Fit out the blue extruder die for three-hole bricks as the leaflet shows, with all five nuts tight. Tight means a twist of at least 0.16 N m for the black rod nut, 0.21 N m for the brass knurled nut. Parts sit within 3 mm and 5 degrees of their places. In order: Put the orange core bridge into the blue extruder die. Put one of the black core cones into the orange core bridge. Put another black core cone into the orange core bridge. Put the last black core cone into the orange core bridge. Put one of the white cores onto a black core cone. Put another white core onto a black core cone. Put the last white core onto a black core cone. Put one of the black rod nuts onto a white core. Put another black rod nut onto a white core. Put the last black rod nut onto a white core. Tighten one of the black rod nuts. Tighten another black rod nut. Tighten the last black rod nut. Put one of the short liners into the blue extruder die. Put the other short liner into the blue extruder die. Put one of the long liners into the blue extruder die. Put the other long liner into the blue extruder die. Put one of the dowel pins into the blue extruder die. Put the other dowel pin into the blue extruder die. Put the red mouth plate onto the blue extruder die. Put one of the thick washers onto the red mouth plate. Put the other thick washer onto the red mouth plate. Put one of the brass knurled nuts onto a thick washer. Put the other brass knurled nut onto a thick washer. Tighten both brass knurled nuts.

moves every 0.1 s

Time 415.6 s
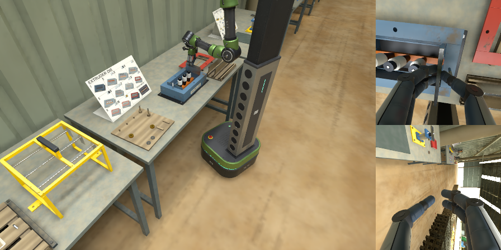C543 R701649776548534581518406529012t500485646i512514647m488514646e642660674 L510712657496600493552508585002t500511644i512492646m488492646e571657592

L501504501
L500504501500500498500
L500504501499500497500
L500505501499500497500
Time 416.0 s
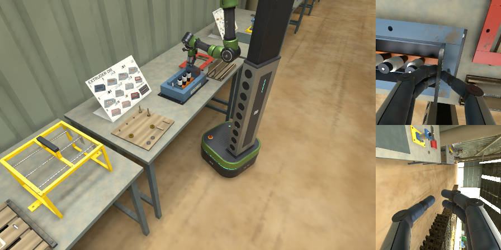C543 R701649776548534581518406529012t500485646i512514647m488514646e642660674 L510714657498600494553507585002t500511644i512492646m488492646e571658593

L500505501499500497500
L499505501
L499504500499500498500
L499504500500500498500
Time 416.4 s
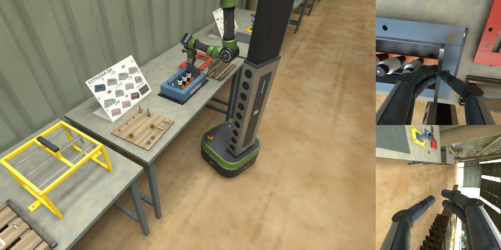C543 R701649776548534581518406529012t500485646i512514647m488514646e642660674 L510716658500600492553506585002t500511644i512492646m488492646e569658595

L500504500500500498500
L500505500499500498500
L500505500
L500505500
